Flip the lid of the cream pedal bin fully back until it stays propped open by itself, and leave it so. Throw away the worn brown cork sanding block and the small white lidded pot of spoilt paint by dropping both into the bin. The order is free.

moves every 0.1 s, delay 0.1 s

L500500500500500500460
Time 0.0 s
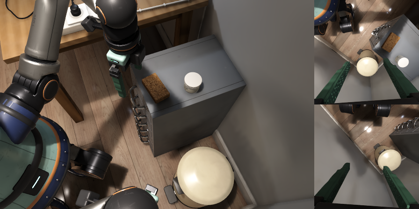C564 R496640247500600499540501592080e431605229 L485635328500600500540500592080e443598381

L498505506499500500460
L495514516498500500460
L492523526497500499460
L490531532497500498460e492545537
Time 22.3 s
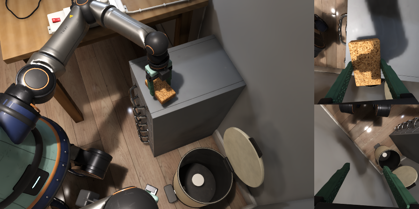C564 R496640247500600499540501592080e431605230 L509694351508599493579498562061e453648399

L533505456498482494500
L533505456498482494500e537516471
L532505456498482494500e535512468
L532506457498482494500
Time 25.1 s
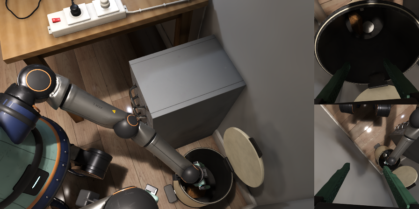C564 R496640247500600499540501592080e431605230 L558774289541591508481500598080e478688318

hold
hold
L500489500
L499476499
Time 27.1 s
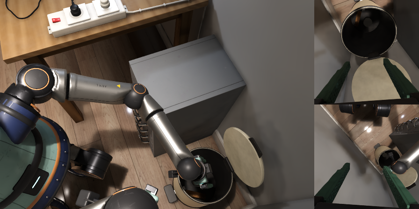C564 R496640247500600499540501592080e431605229 L552734286541591508481500598080e486678339

hold
hold
hold
hold
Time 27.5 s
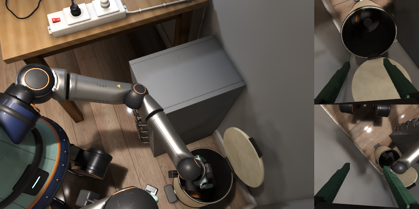C564 R496640247500600499540501592080e431605229 L552734286541591508481500598080e486678339

done
